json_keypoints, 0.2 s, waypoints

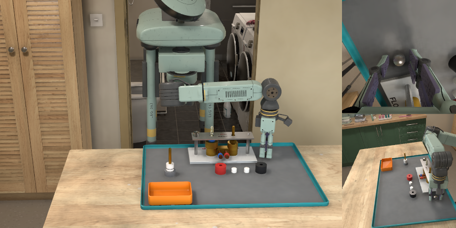R 622 302 27, 0 0 -100, 96 -27 0, 40. Base. Camera 2307 -104 879, -92 2 -38, 3 100 0
{"arm": {"points": [622.4, 302.3, 146.9, 592.9, 310.5, 27.0, 651.2, 294.3, 26.8]}, "base": [0.0, 0.0, 0.000]}

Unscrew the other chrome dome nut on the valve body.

{"arm": {"points": [622.5, 301.3, 190.6, 593.2, 310.2, 70.7, 651.2, 293.0, 70.5]}}
